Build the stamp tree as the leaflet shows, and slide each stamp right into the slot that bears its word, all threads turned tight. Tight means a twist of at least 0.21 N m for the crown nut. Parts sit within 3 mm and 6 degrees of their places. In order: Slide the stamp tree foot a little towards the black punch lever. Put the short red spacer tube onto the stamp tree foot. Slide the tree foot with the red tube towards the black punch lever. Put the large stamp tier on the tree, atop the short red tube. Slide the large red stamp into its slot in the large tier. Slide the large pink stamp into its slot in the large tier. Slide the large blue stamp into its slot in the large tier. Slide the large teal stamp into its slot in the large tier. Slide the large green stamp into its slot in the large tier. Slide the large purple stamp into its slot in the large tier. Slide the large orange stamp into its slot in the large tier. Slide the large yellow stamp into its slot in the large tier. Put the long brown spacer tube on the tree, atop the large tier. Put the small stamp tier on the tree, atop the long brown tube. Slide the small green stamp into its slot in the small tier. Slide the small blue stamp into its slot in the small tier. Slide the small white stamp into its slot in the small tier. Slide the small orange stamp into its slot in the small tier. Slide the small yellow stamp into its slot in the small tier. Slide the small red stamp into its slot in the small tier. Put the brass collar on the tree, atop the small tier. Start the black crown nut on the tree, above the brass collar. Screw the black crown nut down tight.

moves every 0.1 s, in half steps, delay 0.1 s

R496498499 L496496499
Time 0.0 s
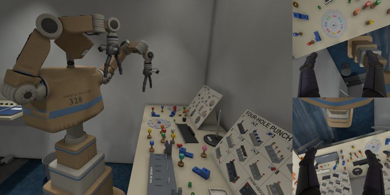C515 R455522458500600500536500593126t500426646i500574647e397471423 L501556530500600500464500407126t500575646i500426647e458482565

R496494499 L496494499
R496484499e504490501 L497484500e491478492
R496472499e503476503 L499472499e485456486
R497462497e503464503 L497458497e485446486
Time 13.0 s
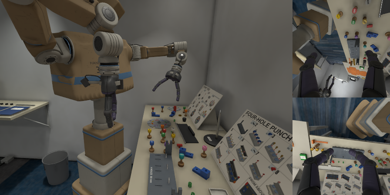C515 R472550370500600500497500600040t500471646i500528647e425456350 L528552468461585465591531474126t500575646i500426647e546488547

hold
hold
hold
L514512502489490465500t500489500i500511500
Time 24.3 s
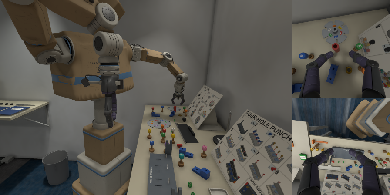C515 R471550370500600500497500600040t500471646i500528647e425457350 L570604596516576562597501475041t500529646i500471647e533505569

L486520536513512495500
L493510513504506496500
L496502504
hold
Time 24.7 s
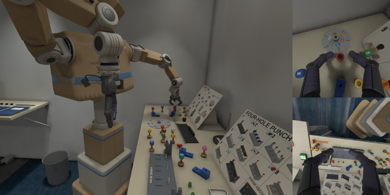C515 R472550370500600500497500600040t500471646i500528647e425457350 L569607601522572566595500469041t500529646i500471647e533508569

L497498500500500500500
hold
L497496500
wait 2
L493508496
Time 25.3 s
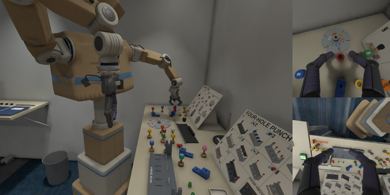C515 R472550370500600500497500600040t500471646i500528647e425457350 L569608601522572566595500469041t500529646i500471647e532508570

L491520495e504522487
L491530495e505530483
L493530496
L494520497500502500500
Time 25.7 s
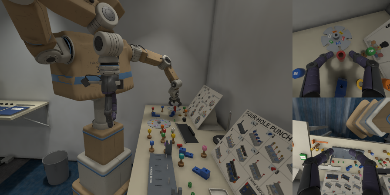C515 R472550370500600500497500600040t500471646i500528647e425456350 L568612600522572566595500469041t500529646i500471647e533511568

L497506500
L497498500
hold
hold
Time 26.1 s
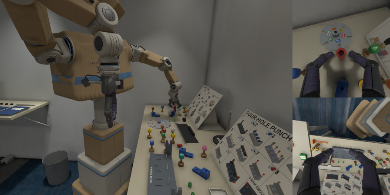C515 R472550370500600500497500600040t500471646i500528647e425457350 L568615600522572566595500468041t500529646i500471647e533513566

L499496499
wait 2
Lt500489500i500511500
Lt500496499i500506498
Lt500496500i500505500
Lt500499500i500502500
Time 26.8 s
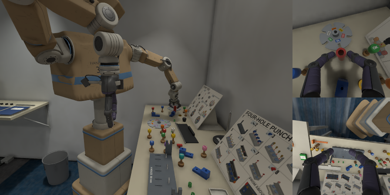C515 R472550370500600500497500600040t500471646i500528647e425457350 L568615600522572566595500468028t500522646i500477647e533513566

Lt500496499i500504499
Lt500496500i500504500
Lt500497499i500504499
hold
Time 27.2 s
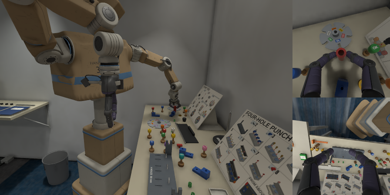C515 R472550370500600500497500600040t500471646i500528647e425457350 L568615600522572566595500468023t500520646i500480646e533513566

Lt500498499i500504499
hold
hold
hold
L499482499
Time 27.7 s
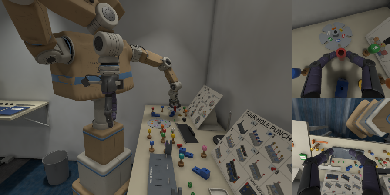C515 R472550370500600500497500600040t500471646i500528647e425457350 L568615600522572566595500468022t500520645i500481646e533513566

L498464496
L499438483500504500500
L504416466503510500500
L513412439503518500500
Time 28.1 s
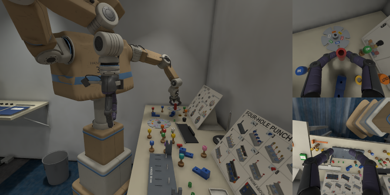C515 R472550370500600500497500600040t500471646i500528647e425457350 L568606597524572565594500466022t500520645i500481646e532508570

L519420414501524501500
L527434394500530500500
L528448384501532499500
L527460379501534501500e550484434
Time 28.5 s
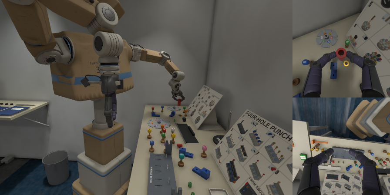C515 R471550370500600500497500600040t500471646i500528647e425457350 L573591579536572559586499449022t500520645i500481646e531502572

L529460377501536501500e556466418
L532456380501534499500e554454411
L528458384503532500500e544460410
L529458380501534501500e536460414
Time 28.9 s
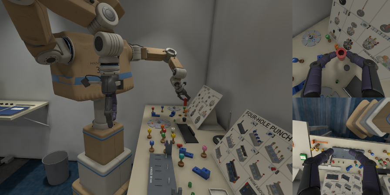C515 R472550370500600500497500600040t500471646i500528647e425456350 L581582550551572548568500427022t500520645i500481646e544494553

L526460383500534500500e526464421
L528460381500536500500e517466431
L528458381500536500500
L529458383500534500500
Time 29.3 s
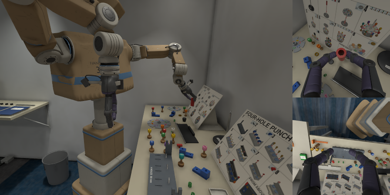C515 R472550370500600500497500600040t500471646i500528647e425456350 L587575528560572535550501413022t500520645i500481646e547489541

L528460381500534500500
L529460380500536500500
L529458380500536500500
L529458383497536500500
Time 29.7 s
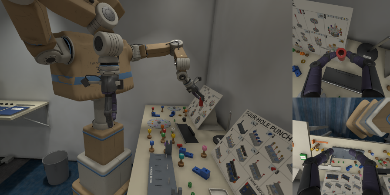C515 R471550370500600500497500600040t500471646i500528647e425456350 L594567502567572520527502404022t500520645i500481646e548484530

L528460384497534500500
L527466394499532499500
L523472404499530499500
L516484433499522499500
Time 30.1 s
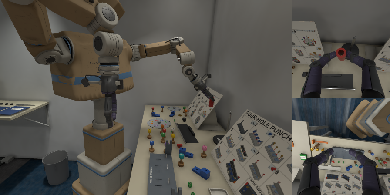C515 R471550369500600500497500600040t500471646i500528647e425456350 L600560478569572504504501400022t500520645i500481646e548481522

L508496464499512499500
L502500486500506500500
L500498494
L499498499497502500500
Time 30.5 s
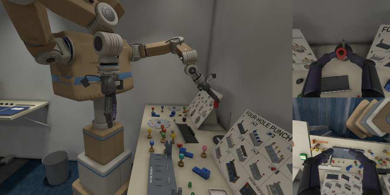C515 R471550369501600500497500600040t500471646i500528647e425456350 L602559470569572498495502400022t500520645i500481646e547480518

hold
hold
hold
hold
L523494499500508500500
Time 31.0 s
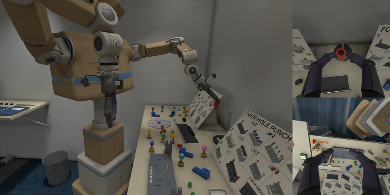C515 R471550369500600500497500600040t500471646i500528647e425456350 L603560470569572497495500400022t500520645i500481646e548481518

L552492496500518500500
L579490494499528499500
L590492493500534497500
L572496496500528497500e505530515
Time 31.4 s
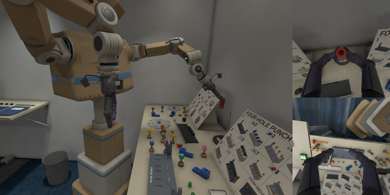C515 R471550369501600500497500600040t500471646i500528647e425456350 L615559468568572487480500402022t500520645i500481646e548482523

L542500498497518497500
L518500501
L504498501499504499500
hold
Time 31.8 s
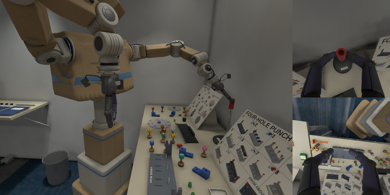C515 R472550370500600500497500600040t500471646i500528647e425456350 L624559467567572479470500405022t500520645i500481646e549486525

L497498500
hold
hold
L497496500
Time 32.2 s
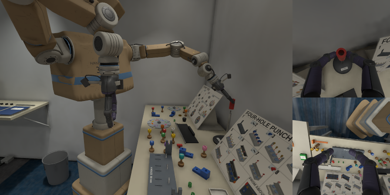C515 R471550370500600500497500600040t500471646i500528647e425456350 L624560467567571478469500405022t500520645i500481646e549486525

hold
L497498500
L496510499
L494522497
L494528500
L496526502
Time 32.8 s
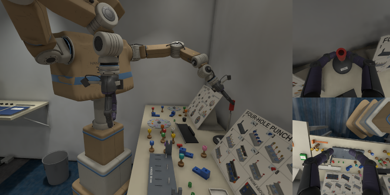C515 R471550370500600500497500600040t500471646i500528647e425456350 L624562467567571478469500405022t500520645i500481646e549487524

L496520502
L496516502
L497508500
L497502500
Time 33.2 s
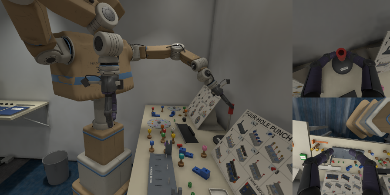C515 R471550370500600500497500600040t500471646i500528647e425456350 L624568467567571479469500405022t500520645i500481646e549491523

hold
hold
L496520502
L496546502
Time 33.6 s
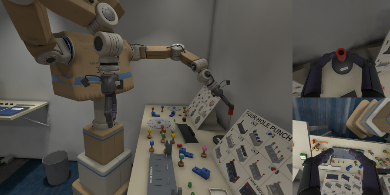C515 R471550370500600500497500600040t500471646i500528647e425456350 L624568467567571478469500405022t500520645i500481646e549491523

L499568501
L499576501500500500500
L496582502
L493582502
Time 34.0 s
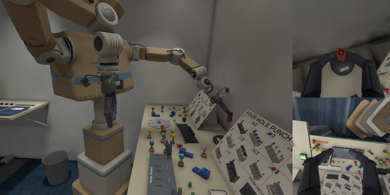C515 R472550370500600500497500600040t500471646i500528647e425456350 L624584467566572479469500405022t500520645i500481646e548502519

L494584503
L496582502
L496576502
L496564502
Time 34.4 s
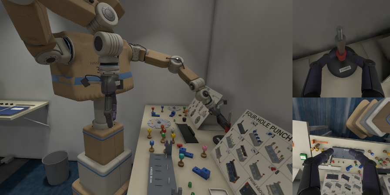C515 R471550370501600500497500600040t500471646i500528647e425456350 L624600467566572479469500405022t500520645i500482646e546513514

L497546500
L496528502
L494512503
hold
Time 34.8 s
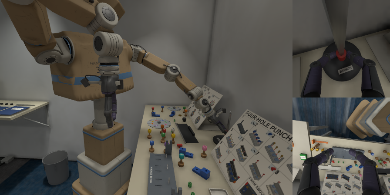C515 R471550369501600500497500600040t500471646i500528647e425456350 L624611467566572479469500405022t500520645i500482646e540525507

hold
hold
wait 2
L493494505
hold
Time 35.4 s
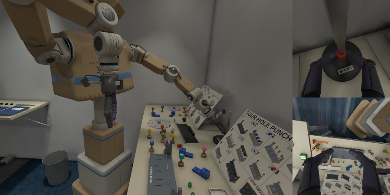C515 R471550369500600500497500600040t500471646i500528647e425456350 L624612467566572479469500405021t500520645i500482646e539526506

hold
L494494503
hold
hold
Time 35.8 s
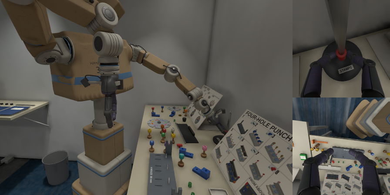C515 R471550369500600500497500600040t500471646i500528647e425456350 L623612467566572479469500405021t500520645i500482646e540526507

Lt500499500i500501500
Lt500501500i500499500
Lt500503500i500497500
Lt500505500i500494500
Lt500507500i500493500
Lt500504500i500494500
Lt500502500
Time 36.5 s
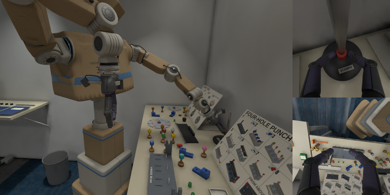C515 R471550369501600500497500600040t500471646i500528647e425456350 L623612468566572479469500405032t500525646i500477646e540525507

hold
hold
L494492500
L496480502
L496462502
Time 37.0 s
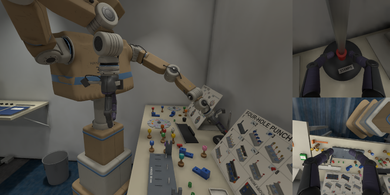C515 R471550369500600500497500600040t500471646i500528647e425456350 L623612467566572479469500405037t500527646i500473646e540525507

L496432502e530444538
L496402502
L497380503
L497370503
